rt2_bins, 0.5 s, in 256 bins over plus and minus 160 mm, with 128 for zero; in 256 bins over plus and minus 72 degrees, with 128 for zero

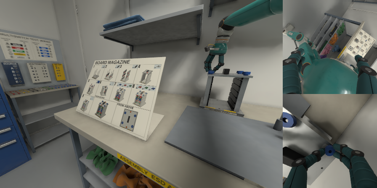R 283 -807 212, 14 -11 -98, 79 -58 18, 18, tips 0 -19 144, 12 15 147, -12 15 147. L 94 362 85, 40 -71 -58, 61 -27 75, 126, tips 0 75 145, 12 -74 147, -12 -74 147. Base. Head -46 16. Camera 173 -67 229, 67 -69 -28, -72 -70 0

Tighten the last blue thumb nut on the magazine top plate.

0 128 128 127 145 125 29 250 128 129 128 128 127 127 128 127 127 128 128 128 128 128 128 0 128 128 128 128 128 128 128 128 128 128 128 128 128 128
